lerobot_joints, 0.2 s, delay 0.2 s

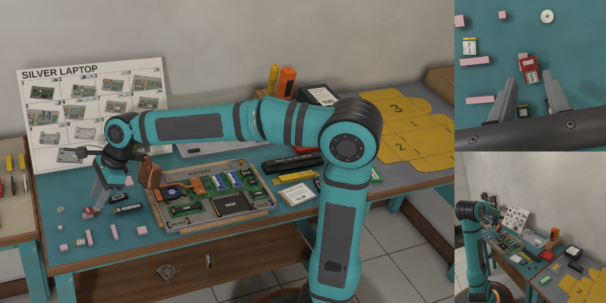R joints -41 3 110 20 53 122, 520 471 50, 2 37 -93, 100 -3 1, 35. Camera -431 733 994, 65 -45 -62, -50 -86 11
{"j1.pos": -40.5, "j2.pos": 2.6, "j3.pos": 110.4, "j4.pos": 19.7, "j5.pos": 52.9, "j6.pos": 122.0, "grip.pos": 32}

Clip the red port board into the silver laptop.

{"j1.pos": -41.0, "j2.pos": 4.6, "j3.pos": 111.3, "j4.pos": 21.1, "j5.pos": 50.8, "j6.pos": 120.2, "grip.pos": 32}
